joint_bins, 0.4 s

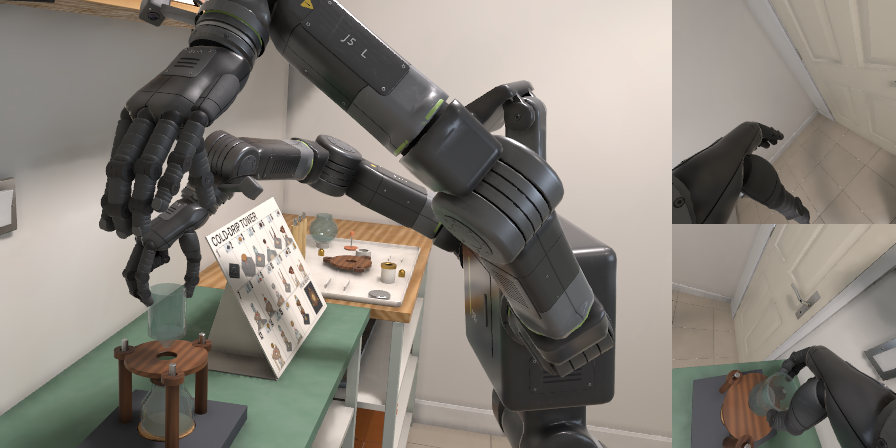R joints 121 7 -96 67 95 -62 28, 598 85 247, 1 1 -100, 82 58 1, 49, tips 15 13 124, 24 77 125, 6 77 125, -10 42 56, -22 41 51. L joints 151 40 -111 51 75 -109 54, 519 482 467, 0 0 -100, -47 -88 0, 96, tips 15 12 123, 21 -106 124, 4 -106 125, -13 -107 122, -28 -104 102. Torso joints 200. Base. Camera 400 1067 597, -5 -97 -23, -100 3 6

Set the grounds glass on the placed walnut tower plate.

127 128 127 129 126 130 129 92 128 128 128 128 128 128 128 128 128 128 128 128 128 128 128 128 128 128 128 128 128 128 255 128 128 128 128 128 128 128 128 128 128 128 128 128 128 128 128 128 128 128
